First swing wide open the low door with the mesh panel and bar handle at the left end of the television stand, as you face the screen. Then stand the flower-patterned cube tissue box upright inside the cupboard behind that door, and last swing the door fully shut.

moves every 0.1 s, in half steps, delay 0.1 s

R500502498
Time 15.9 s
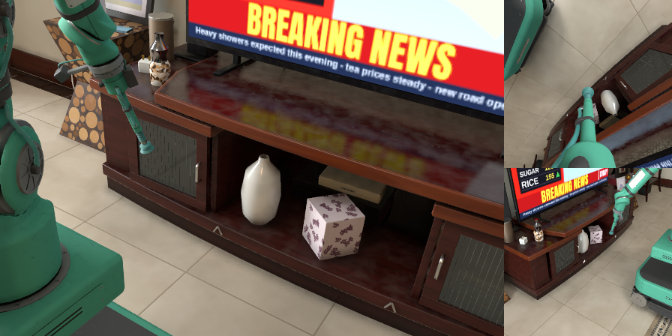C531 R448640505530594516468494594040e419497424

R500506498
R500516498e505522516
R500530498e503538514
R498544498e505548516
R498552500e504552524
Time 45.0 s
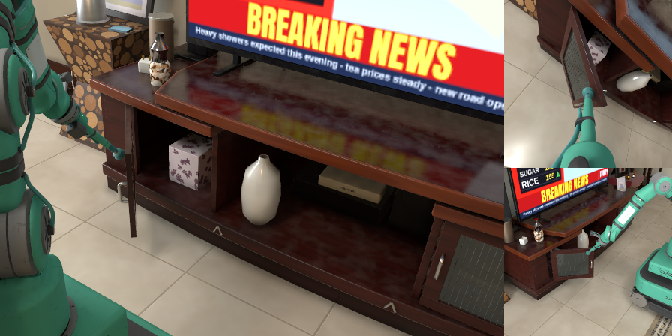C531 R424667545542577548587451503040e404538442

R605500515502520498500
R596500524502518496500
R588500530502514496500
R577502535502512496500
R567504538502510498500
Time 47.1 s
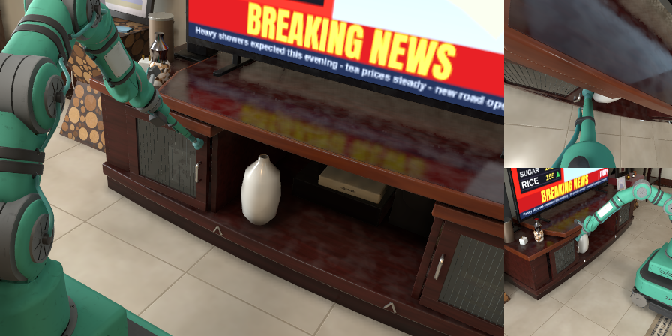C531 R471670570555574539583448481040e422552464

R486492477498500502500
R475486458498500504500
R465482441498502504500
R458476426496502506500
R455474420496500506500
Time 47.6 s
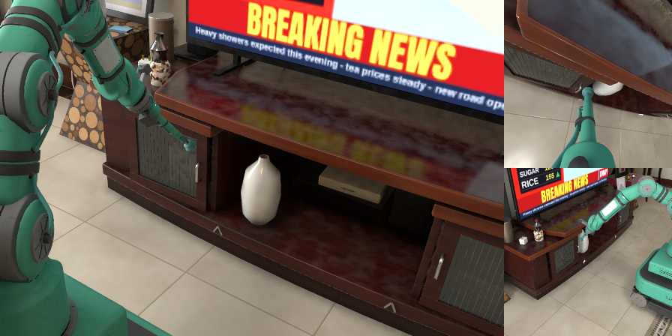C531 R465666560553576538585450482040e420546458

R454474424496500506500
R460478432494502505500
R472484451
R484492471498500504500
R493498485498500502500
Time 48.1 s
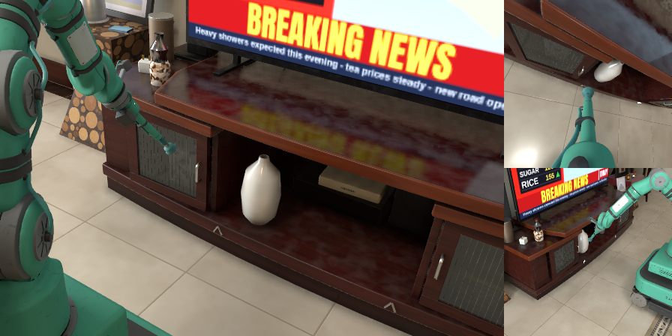C531 R455660543550579535587453483040e416534443

hold
hold
hold
hold
hold
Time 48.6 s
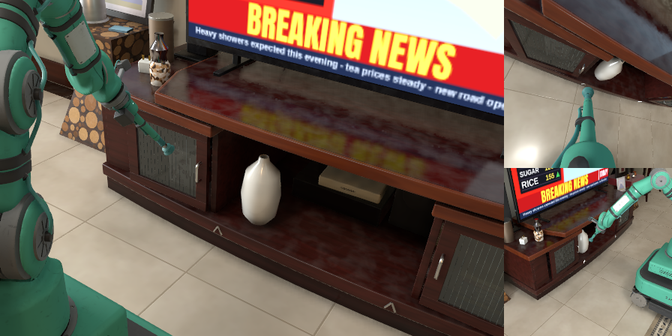C531 R454660542550580535587453484040e416534442

hold
hold
R500500498
hold
hold
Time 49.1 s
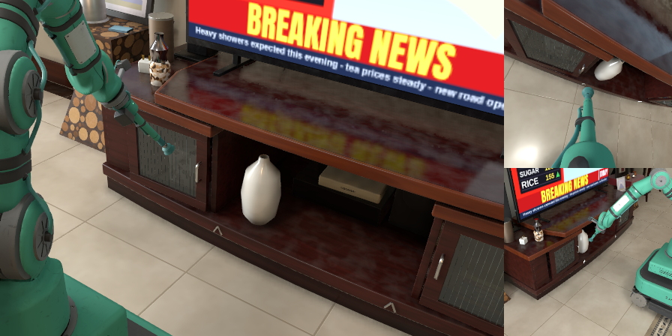C531 R454660542550580535587453484040e416534442

done
